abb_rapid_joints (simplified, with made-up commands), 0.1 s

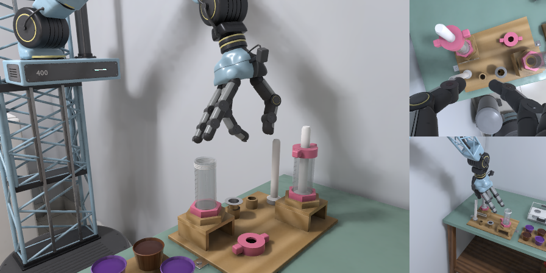R joints -25 50 -23 86 28 29 100, 904 134 998, 34 0 -94, -32 -94 -12, 40, tips 0 -33 176, 30 125 157, 0 30 178, -30 124 158. Torso joints 609. Camera 1332 -430 1164, -70 67 -25, 70 72 -1
MoveAbsJ [-24.6,50.5,-22.5,85.8,27.9,28.9,100.0], v10, fine, tool0;
g_MoveTo 39.7;
Set_thumb [0.0,-33.1,175.7];
Set_index [30.3,124.7,156.9];
Set_middle [0.0,29.8,177.8];
Set_ring [-30.3,123.8,157.7];
Set_torso [608.7];

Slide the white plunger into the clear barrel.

MoveAbsJ [-26.0,49.5,-19.1,88.1,22.7,21.6,88.4], v300, fine, tool0;
g_MoveTo 23.9;
Set_thumb [0.0,-23.1,173.7];
Set_index [30.3,120.7,159.9];
Set_middle [0.0,15.8,173.8];
Set_ring [-30.3,120.8,160.7];
